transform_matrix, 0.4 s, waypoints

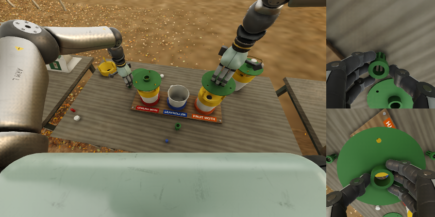R 487 -265 260, -1 1 -100, -78 63 1, 33, tips 0 -24 144, 23 17 145, 0 27 147, -23 18 145. L 664 246 55, 0 1 -100, 74 67 1, 28, tips 0 21 144, 23 -16 146, 0 -25 147, -23 -15 145. Base. Head 0 60. Camera 122 -1 627, 50 0 -87, 0 -100 0
right matrix: -0.631 -0.776 -0.007 0.487 -0.776 0.631 0.010 -0.265 -0.004 0.012 -1.000 0.260; gripper: 0.033; thumb: 0.000 -0.024 0.144; index: 0.023 0.017 0.145; middle: 0.000 0.027 0.147; ring: -0.023 0.018 0.145
left matrix: -0.668 0.745 0.004 0.664 0.745 0.668 0.008 0.246 0.003 0.008 -1.000 0.055; gripper: 0.028; thumb: 0.000 0.021 0.144; index: 0.023 -0.016 0.146; middle: 0.000 -0.025 0.147; ring: -0.023 -0.015 0.145
base: 0.000 0.000 0.000
head: -0.001 1.048

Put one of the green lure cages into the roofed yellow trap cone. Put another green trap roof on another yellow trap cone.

right matrix: -0.644 -0.765 0.001 0.491 -0.765 0.644 0.002 -0.271 -0.002 0.001 -1.000 0.233; gripper: 0.019; thumb: 0.000 -0.017 0.142; middle: 0.000 0.016 0.144
left matrix: -0.668 0.745 -0.004 0.664 0.745 0.668 -0.005 0.246 -0.001 -0.006 -1.000 0.055; gripper: 0.014; thumb: 0.000 0.014 0.143; middle: 0.000 -0.012 0.144; ring: -0.023 -0.014 0.145
base: 0.001 -0.001 0.000
head: -0.010 1.045
